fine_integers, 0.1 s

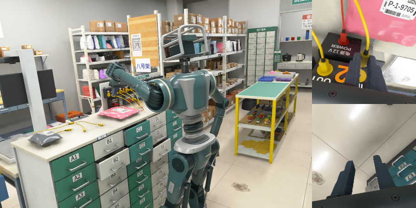R 93 -379 584, -1 -1 -100, 44 90 -1, 34. L 631 97 1189, 40 7 -91, -15 99 1, 13. Base. Camera -808 1063 1515, 70 -68 -24, -71 -71 -6
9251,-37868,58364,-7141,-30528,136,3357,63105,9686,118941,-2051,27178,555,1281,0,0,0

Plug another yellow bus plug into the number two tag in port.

9256,-37863,58360,-7140,-30524,134,3357,63971,10020,119251,-2062,27382,484,0,1,-1,0
